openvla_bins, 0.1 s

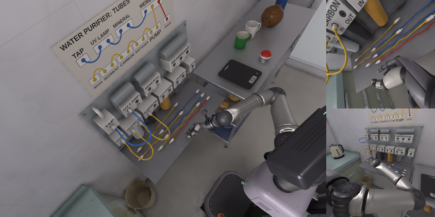R 124 136 910, -75 66 -1, -14 -15 98, 12, tips 13 22 104, 13 57 105, 5 36 62, -8 34 55. Base. Camera 1786, -15 -51 -85

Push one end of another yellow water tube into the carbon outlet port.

126 132 131 138 121 121 38 128 128 128 128 128 128 128 128 128 128 128 128 128 128 128
